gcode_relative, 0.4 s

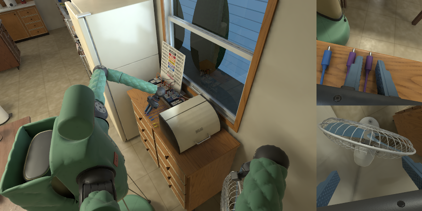R 622 -394 429, 0 0 -100, 0 100 0, 110. L 418 564 16, -69 -14 -71, -20 98 0, 24. Base. Camera 280 -584 1142, 15 72 -68, 95 -29 -9

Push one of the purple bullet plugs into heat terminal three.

T2 G91 G1 X0.1 Y0.1 Z-0.3 A0.0 B0.0 C0.0 S0.0
